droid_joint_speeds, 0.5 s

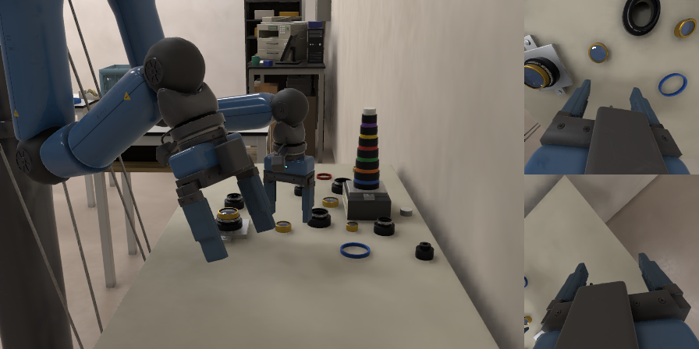R joints 30 -8 132 0 -100 0, 395 -398 207, 37 -21 -91, -50 -87 0, 94. L joints -25 8 92 0 -101 92, 446 44 66, -1 0 -100, 92 -40 -1, 74. Torso joints 760. Base. Camera 468 -1015 480, -7 95 -30, 100 7 -1

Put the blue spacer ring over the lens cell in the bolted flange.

[0.00, 0.00, 0.00, 0.00, 0.00, 0.00, 0.00, 0.03, 0.60, -0.91, 0.00, 0.32, 0.22, 0.22, 0.000, 0.000, 0.000, 0.000]
